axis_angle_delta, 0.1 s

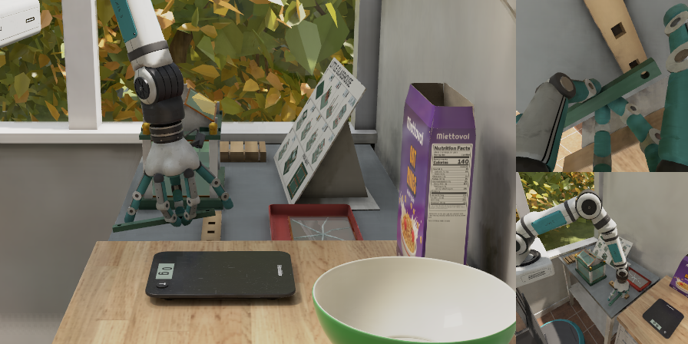R 552 -228 69, 13 2 -99, 20 -98 1, 13, tips 0 -16 146, 91 -30 145, 8 12 146, -8 12 146, -96 -31 143. Base. Camera 808 -1715 594, -7 96 -28, 100 8 1

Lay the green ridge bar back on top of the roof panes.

position: -0.5 3.4 3.4; rotation: -0.08 0.11 0.99 8.6; gripper: 0.0; thumb: 0.0 0.9 -0.4; index: -0.2 0.1 0.1; middle: -0.3 -0.7 -0.4; ring: 0.2 -0.7 -0.3; little: -0.1 0.0 -0.1
base: 0.0 0.0 0.0
